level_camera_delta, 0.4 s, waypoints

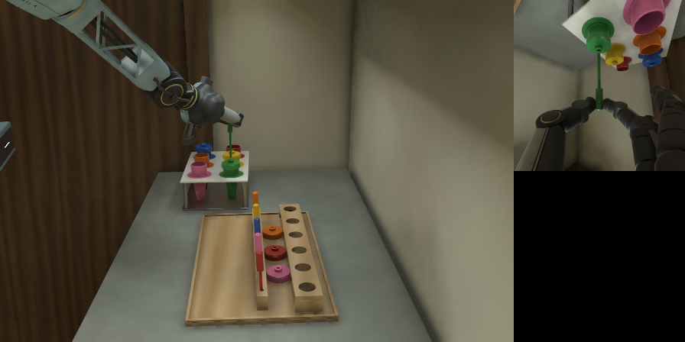R -80 336 1354, 46 49 74, -83 -7 56, 7, tips 0 -17 175, 30 95 176, 0 14 178, -30 95 176. Camera 570, -1 33 94, 100 2 0

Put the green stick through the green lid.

R500510500499500500493t500505498i500500500m500488495r500500500
